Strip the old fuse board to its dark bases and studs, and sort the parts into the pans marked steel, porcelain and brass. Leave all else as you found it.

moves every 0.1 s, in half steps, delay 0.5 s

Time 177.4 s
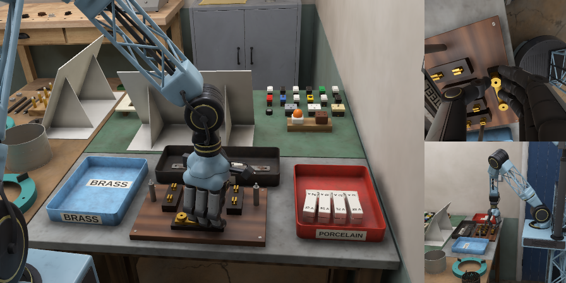C530 R491660442500600500472500404019t500479675i530514676m500522678r470516677e420500432

R502500496500390500500t500509497
R502502496500388500500t500508497i500501500m500492497r500501500
R502500496500388500500m500493498
R502500498500388500500t500507498i500501501
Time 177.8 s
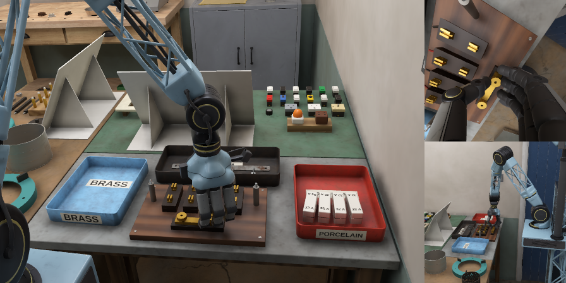C530 R491659442500600500536500407019t500479675i530513676m500521678r470515677e426496426

R504500498498388500500t500508497
R504500498500388500500t500510497i500499500m500492498r500499500
R504500498500388500500
R504502498500388500500t500509497i500500499
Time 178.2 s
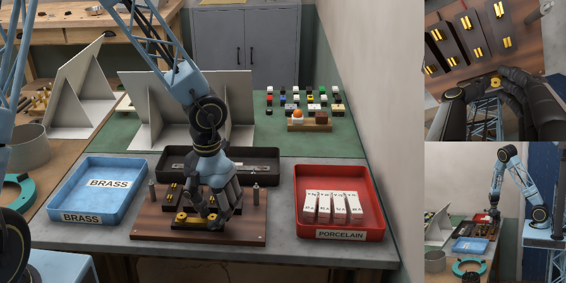C530 R490659442500600500591500459019t500479675i530512676m500521678r470515677e433493418

R504502500500386500500t500508497i500501500r500501500
R504502500500384500500t500507498m500493498
R504500500500382500500t500506498r500502500
R502502500500382500500
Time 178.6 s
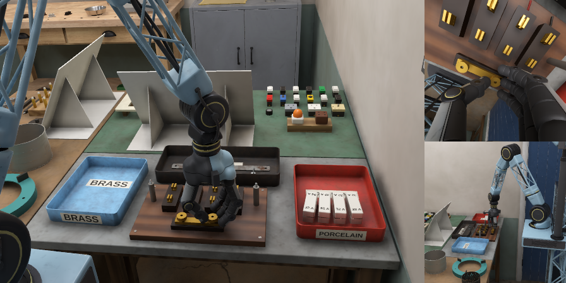C530 R490659442500600500589500545019t500479676i530513677m500521678r470515677e442490409

R502502500500382500500
R502502500500382500500t500507497
R502500500500382500500t500508497m500492497r500499500
R502502500500384502500
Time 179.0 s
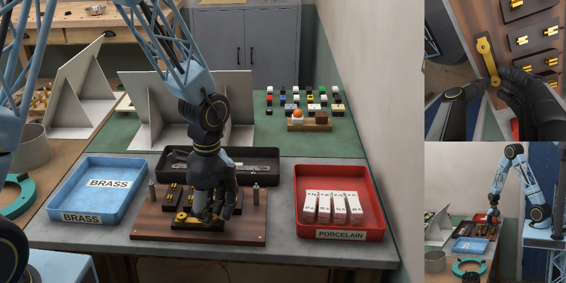C530 R490659442500600499529501596019t500479676i530513676m500521679r470516677e449490403

R502502500500386502500t500509498i500499500m500490497r500498500
R500502500500386500500
R500500500500388500500e529506471
R498502500500388500500t500506498m500491497
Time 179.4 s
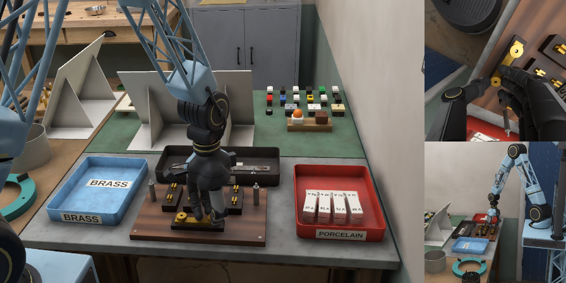C530 R490659442501600499448501586019t500479675i530514676m500522679r470517677e455490396

R500502498500388502500t500504499i500501501m500492498r500502501
R498502498500388502500t500501499i500503501m500493498r500503501
R500502498500388500500t500501500m500494498
R500502498500392500500t500501500i500503501r500503501
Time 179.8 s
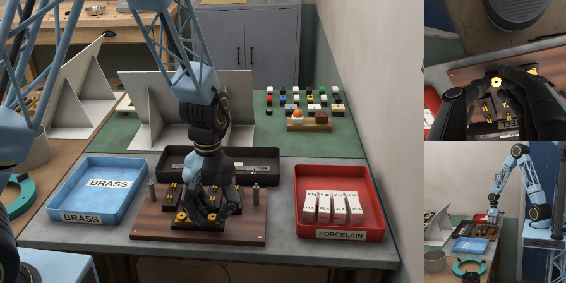C530 R491659442501600500402501521019t500480676i530513676m500522679r470515677e462491389

R500502496500424500500t500501500m500495499
hold
R500502498500494500500
Rm500496499
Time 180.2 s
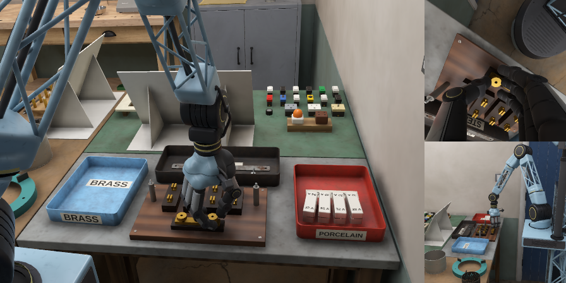C530 R491659442500600500416500445020t500479676i530514677m500522679r470517677e469493382

hold
Rt500501500m500498499
R498498498t500501500m500499500
R500494498500518502500t500499500m500501500
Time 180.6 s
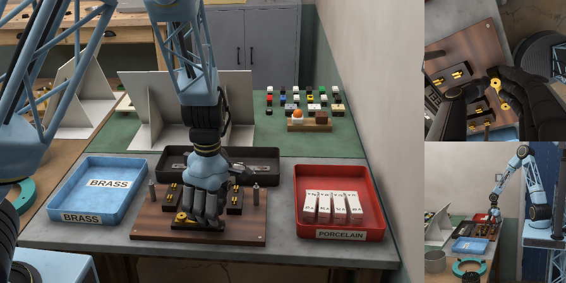C530 R491659442500600500448500415020t500478676i530516678m500522679r470519678e473494379

R500496500500556502500i500501500r500501500
R500498500500592500500t500499500i500502500m500502500r500502500
R498500502500608500500t500498500
R498500500500610500500t500495500i500505500m500504500r500505500
R500500500500610500500t500494499i500509500m500506499r500507500
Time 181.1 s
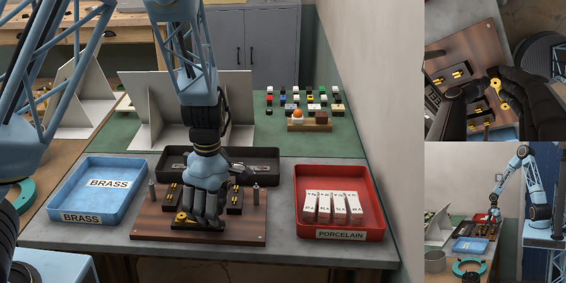C530 R491659442500600500447500415021t500477677i530516678m500522679r470519678e472494379

R500500502498612500500m500504499
R498498502498614500500m500502499
R500500500500614500500i500503500
R500500500500614500500m500499500
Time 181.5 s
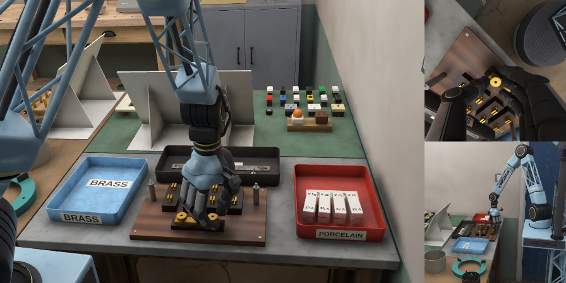C530 R490659442500600500407500463024t500476677i530518678m500524679r470520678e466491385

R500500500500614500500
R500500500500614500500
R500500500500614500500
R500498500500614500500
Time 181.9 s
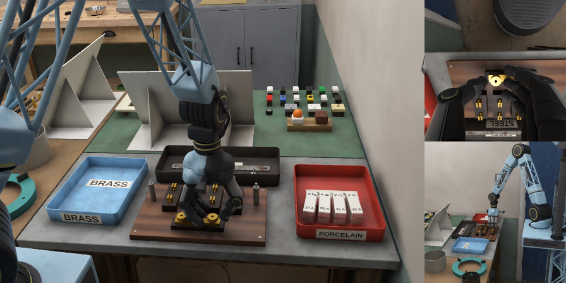C530 R491659442500600500409500541033t500471676i530526678m500528678r470527678e459490392

R500500500500614500500
R500500500500612500500
R500500500500612500500
R500500500498614500500
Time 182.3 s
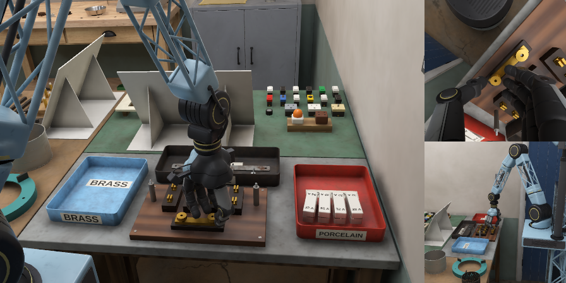C530 R491659442500600500467500594033t500471676i530527678m500527678r470527678e452489398

R498500500498614500500
R500500500500614500500
R500500500500614500500
R500500498500614500500e461510539
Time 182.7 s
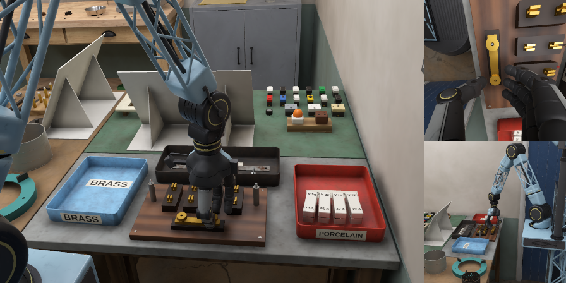C530 R491659442500600500536500593033t500471676i530527678m500527678r470527678e447489403

R498502500500612500500
R498500500500612500500
R500500500500612500500
R500500500498610500500
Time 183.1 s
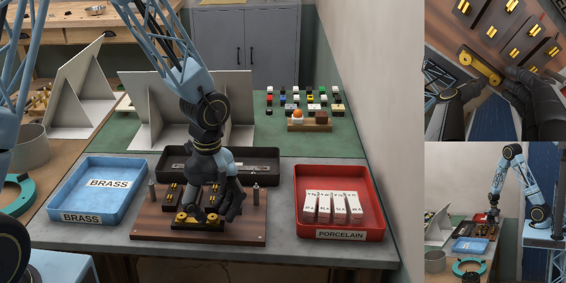C530 R491658442500600500596500529033t500471676i530527678m500527678r470527678e439490411

R500502500498608500500
R500500500500608500500
R500500500500608500500
R498500500498608500500
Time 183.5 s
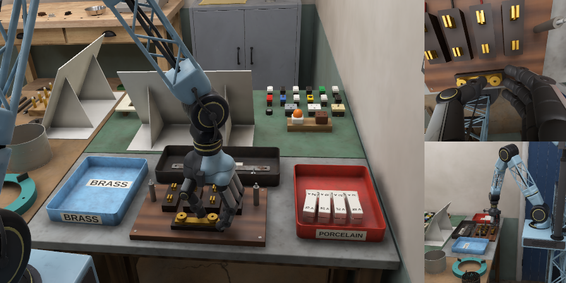C530 R491658442500600500587501451033t500471676i530527678m500527678r470527678e432493419

R500502500498608500500
R500502500498606500500
R500500500500604500500
R498500500500602500500
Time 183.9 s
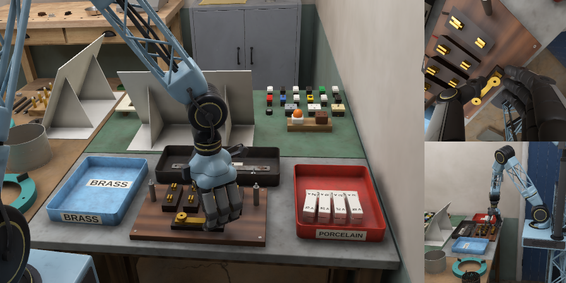C530 R491658442500600500528500404033t500471676i530527678m500527678r470527678e424496426

R498500500500600500500
R500502500498600500500e457542549
R500504500498600500500
R500504500500584500500
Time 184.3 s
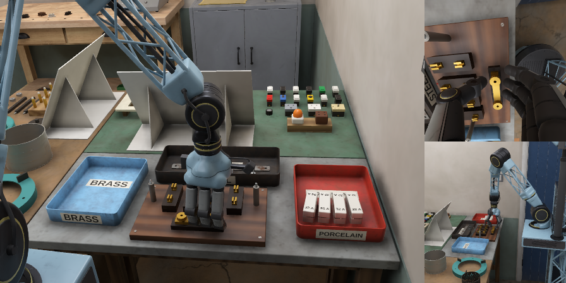C530 R491659442499600500454500411033t500471676i530527678m500527678r470527678e416502435

R500502500500548500500
hold
hold
hold
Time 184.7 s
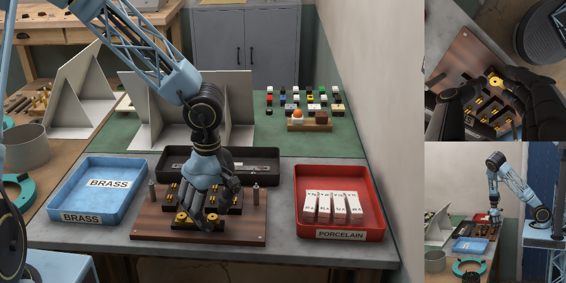C530 R491659442500600500407500464033t500471676i530527678m500527678r470527678e407509444

R502502498t500501500i500499500m500499500r500499500
Rt500504500i500496500m500495500r500495500
Ri500495500
R500502500t500504500m500495500r500495500
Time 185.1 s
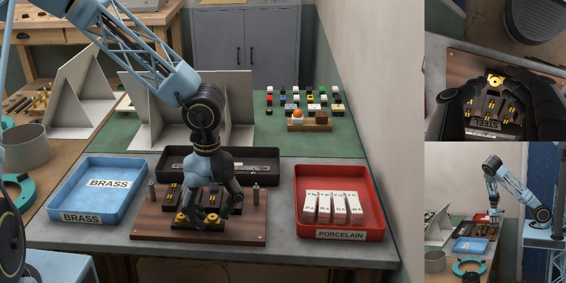C530 R490659442500600500400500493033t500471676i530527678m500527678r470527678e405512447

Rt500504500i500495500m500495500r500495500
R500500500500494500500t500504500i500496500r500496500
R500500500500462500500t500504500m500500499
R500500500500426500500t500502499i500500499m500498499r500499499
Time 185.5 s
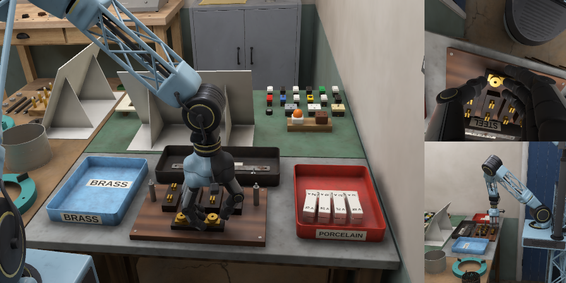C530 R491659442500600500400500493031t500471676i530526678m500526678r470526678e406512447

R500500498500406500500t500505498i500499499m500496498r500498499
R500500498500400500500t500509496i500497498m500494498r500496498
R500500500500398500500i500497499r500497499
R500498500502398500500t500509497i500497500m500494499r500497499
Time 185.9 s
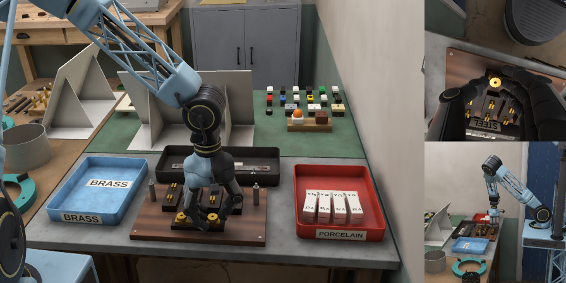C530 R491659442500600500401500489022t500476676i530520678m500522679r470520678e407511446

R498498498502398500500i500498500
R500498498500396500500
R500498498500394500500m500493498r500499500
R500498498500394500500i500499500
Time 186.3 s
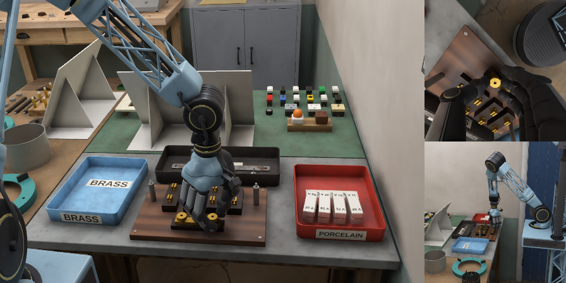C530 R491660441500600499428500430020t500478675i530518677m500521678r470517677e415504438

R500498496500394500500r500499500
R500500498500394500500t500509497
R500500496500392500500m500493498
R500498496500390500500
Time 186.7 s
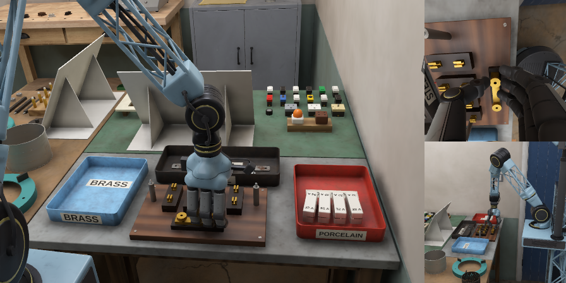C530 R491660442500600499493499400020t500478675i530516677m500521678r470515676e423498429

R500500496500388500500
R502500496500388502500
R502500496500390502500i500499500
R502498498500390500500
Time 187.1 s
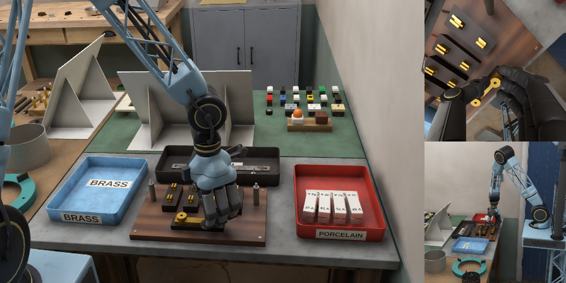C530 R491660442500600499556499417020t500478675i530515676m500521678r470514676e428495423

R504498498500388500500
R504500498500384500500
R504500498500384500500m500492498r500499500
R504500498500384500500
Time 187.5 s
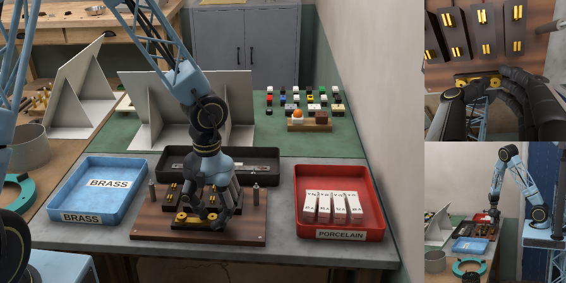C530 R491660442500600499598500481020t500478675i530515676m500521678r470514676e436492416

R504500498500384502500
R504500498500384502500t500509497
R504500498500384500500
R502500500500382500500t500509497
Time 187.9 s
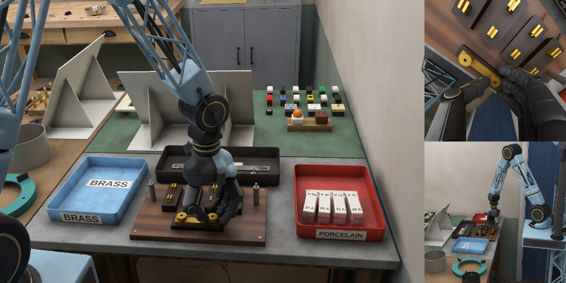C530 R490660442500600499576500565020t500478675i530514676m500521678r470514676e444490407

R502500500500382500500m500491497
R504500500500384500500
R502500500500384500500
R502500500500386500500
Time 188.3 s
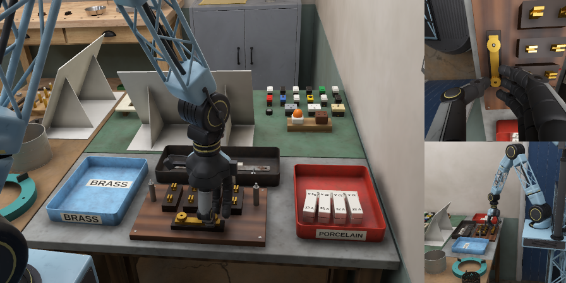C530 R490660442500600500504500600019t500478675i530514676m500521679r470513676e451490400

R500500500500388500500e531506471
R500500500500388500500
R500500500500388500500i500499500m500489497r500499500
R500500498500390500500
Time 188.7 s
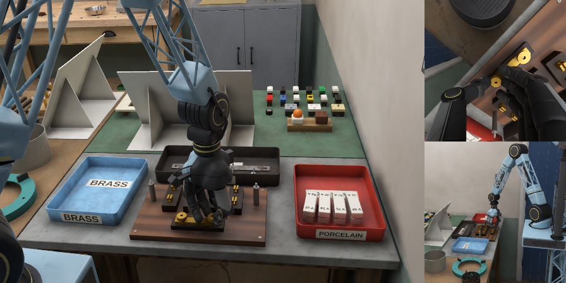C530 R491659442500600500429500570019t500479675i530514676m500522679r470513676e458490393

R500500498500390500500
R500500498500388500500
R500500498500388500500
R500500496500402500500t500506498i500501500m500490497r500501500
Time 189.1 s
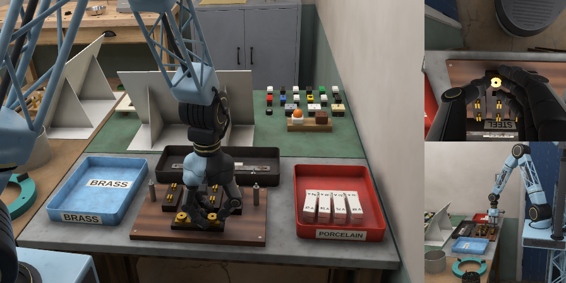C530 R491659442500600500400500498019t500479675i530514676m500522679r470513676e465491387

R500502496500442500500
Rm500491497
hold
Rt500508497m500491497
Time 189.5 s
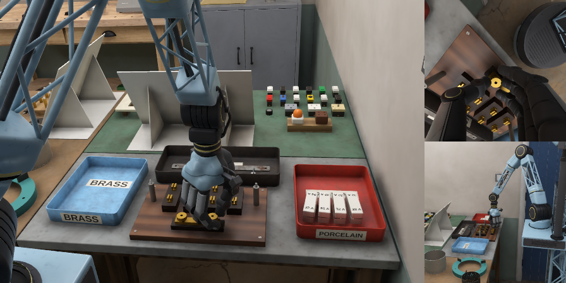C530 R491659442500600500431500427019t500479675i530514676m500522679r470512676e472494379

Ri500499500r500499500
R500498498t500504499m500496499r500499500
R500496496t500499500i500501500m500501500r500501500
R500494496498532500500
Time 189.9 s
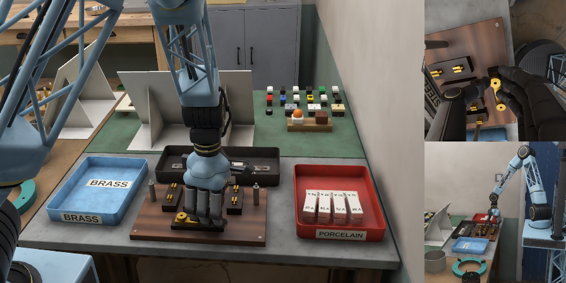C530 R491659442500600500462500408019t500478675i530514676m500521679r470513676e475495377

R498496498498574500500t500499500i500502500m500501500r500502500
R498498500500604500500i500502500m500502500r500502500
R498500500500612500500t500498500i500503500m500503500r500503500
R500500500500612500500t500494500i500507501m500506500r500508501
R500500502500610500500t500493500i500509501r500510501
